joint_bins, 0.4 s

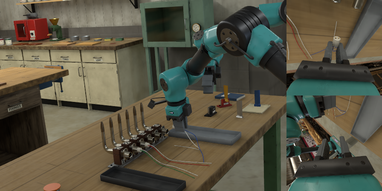R joints -4 43 70 31 84 159, 663 -144 1054, -27 75 -61, 21 -57 -80, 32. L joints -21 50 83 -10 49 30, 697 17 942, 3 -22 -97, 5 -97 22, 15. Camera -69 1236 1443, 59 -77 -25, -81 -58 -9

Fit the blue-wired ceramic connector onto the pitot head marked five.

132 123 126 119 133 129 86 133 145 101 123 143 123 1
